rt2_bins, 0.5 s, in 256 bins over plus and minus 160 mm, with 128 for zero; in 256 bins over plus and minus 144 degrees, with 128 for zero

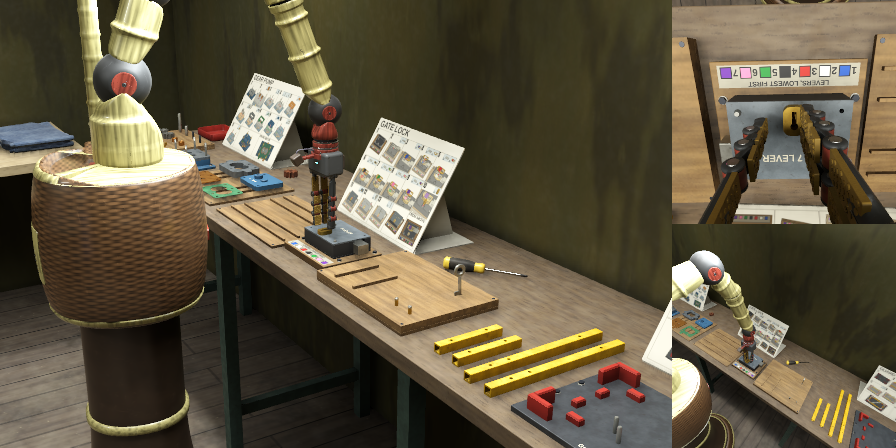R 505 13 95, 0 0 -100, -28 96 0, 35. Base. Camera -19 -1983 801, 25 91 -33, 96 -27 -1

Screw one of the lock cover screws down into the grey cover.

0 142 37 127 128 128 140 217 128 128 128
